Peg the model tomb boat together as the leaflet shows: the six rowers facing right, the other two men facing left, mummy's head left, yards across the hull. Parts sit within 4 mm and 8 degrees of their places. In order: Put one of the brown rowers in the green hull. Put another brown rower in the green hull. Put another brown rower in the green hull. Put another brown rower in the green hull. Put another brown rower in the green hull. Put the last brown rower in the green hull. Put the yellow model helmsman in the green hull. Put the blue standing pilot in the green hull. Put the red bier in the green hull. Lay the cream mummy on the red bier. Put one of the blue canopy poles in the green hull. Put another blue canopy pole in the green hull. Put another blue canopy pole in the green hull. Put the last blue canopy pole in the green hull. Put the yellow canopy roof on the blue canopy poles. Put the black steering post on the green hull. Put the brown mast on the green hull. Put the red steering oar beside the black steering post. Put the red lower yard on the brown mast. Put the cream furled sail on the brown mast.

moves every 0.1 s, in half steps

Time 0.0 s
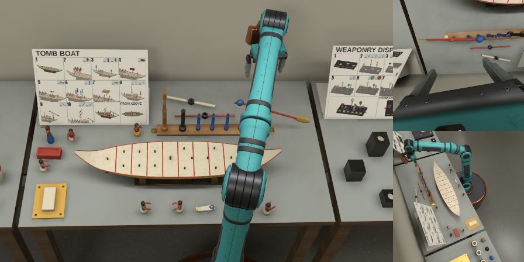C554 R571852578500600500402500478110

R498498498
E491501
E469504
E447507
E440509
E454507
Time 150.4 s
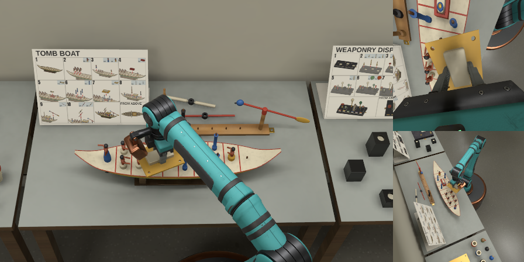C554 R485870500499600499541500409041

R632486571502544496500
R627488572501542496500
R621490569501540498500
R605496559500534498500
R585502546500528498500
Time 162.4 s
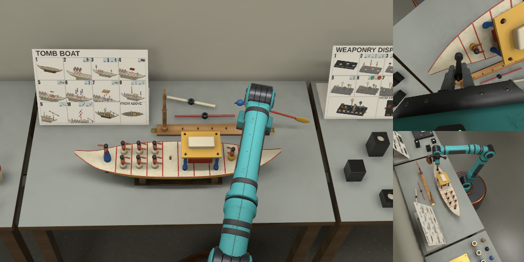C554 R559876519501600500402501522016

R502514498
R502520498
R500522498
R500522498
R500520498
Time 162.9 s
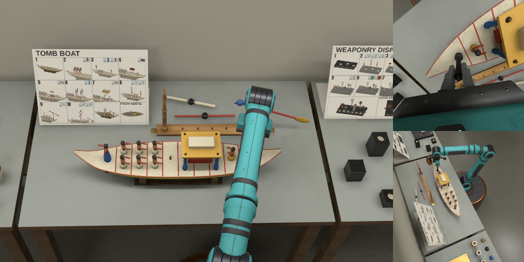C554 R560880519500600499402500522016

R502516498
R502508498500500500518
hold
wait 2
R500496498
R500484498
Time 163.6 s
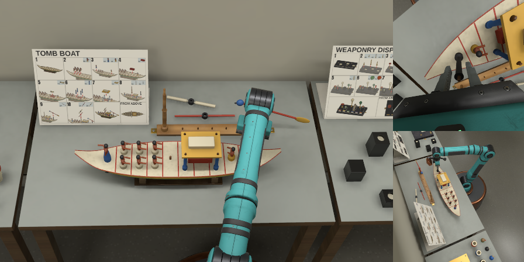C554 R560882519500600499402500522034

R500466498
R502444498
R502430498
R500436498
R496448499
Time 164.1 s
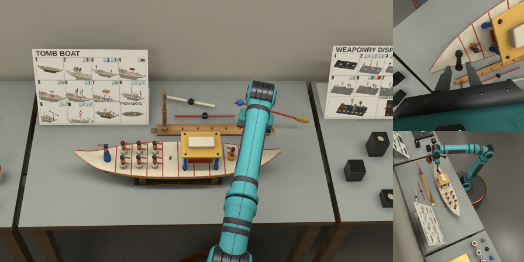C554 R560872519500600499402500522034

R479458509500498500500
R460460521500496500500
R438464534500494500500
R427470540500492500500
R434478536
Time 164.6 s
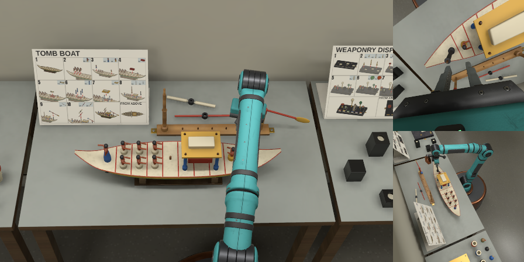C554 R551864524500600499402501519034

R447486529500494502500
R452490525500494502500
R448490528500494502500
R426484541500492502500
R405480554500492502500
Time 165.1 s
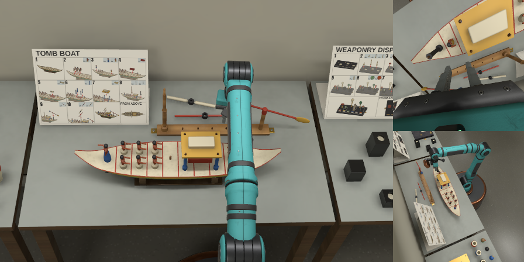C554 R540862531500600499401500515034

R384478566500490500500
R376474569502488500500
R372474572502488502500
R371474572500488502500
R372474571500488502500
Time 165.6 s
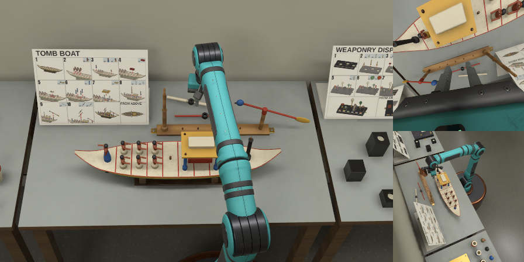C554 R516857545500600500400500507034

R371476571500488502500
R375476569500488502500
R382480566500488504500
R401488556500490502500
R422498544502492502500
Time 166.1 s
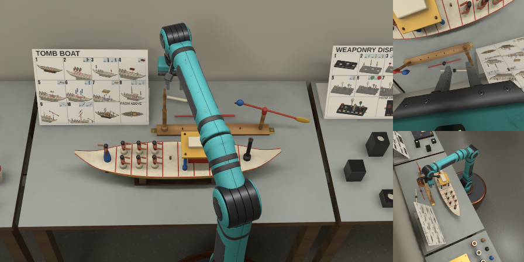C554 R491853559500600499400500499034

R450506525
R474512513
R490510504
R498508500500500502500
hold
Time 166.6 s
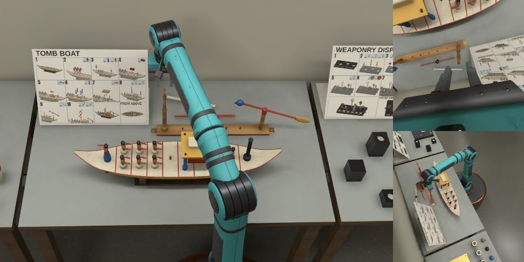C554 R484855563499600500400499497034

hold
hold
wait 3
R504496498
hold
hold
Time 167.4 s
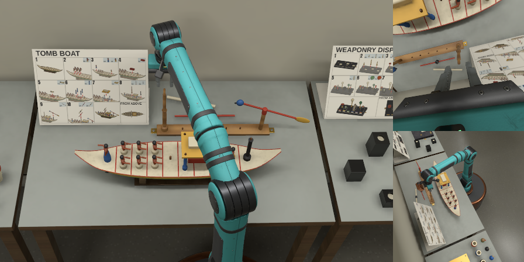C554 R484855563499600500400499497034

hold
hold
R498510498
R498526496500498498500
R498556496
R498580496
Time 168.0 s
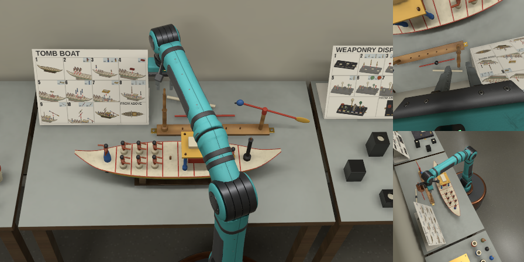C554 R484861563500600500400500496034

R500592498
R500590498
R500572498
R500550496
R500528496
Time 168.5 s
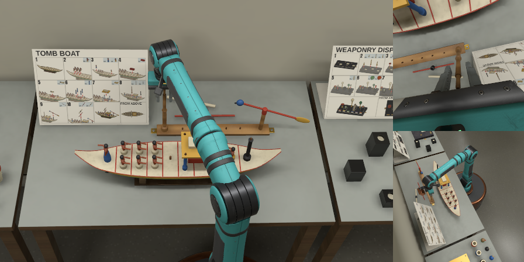C554 R484877562500600499400500496034

R502514498
hold
hold
hold
R500498498500500500466
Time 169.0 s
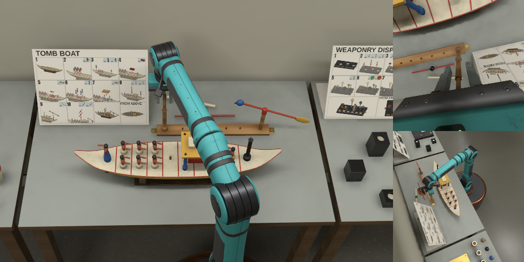C554 R484878563500600500400500496033

hold
hold
hold
R502490498
R502478498
R502468498
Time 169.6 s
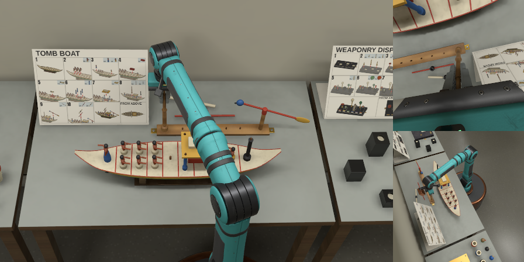C554 R484877563500600500400500496011

R500466498
R500458496500498500500
R502448494500496500500
R505428482500492500500
R506412466500490500500
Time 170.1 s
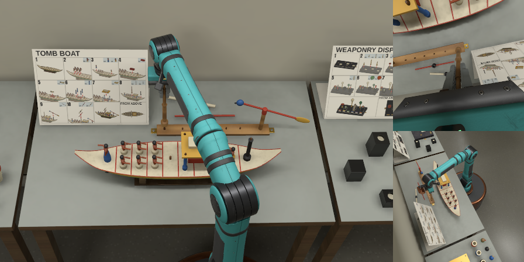C554 R484868562500600500400500494011

R507414450500488500500
R509430440500488500500
R509452443500490500500
R509472455
R510480453500494500500
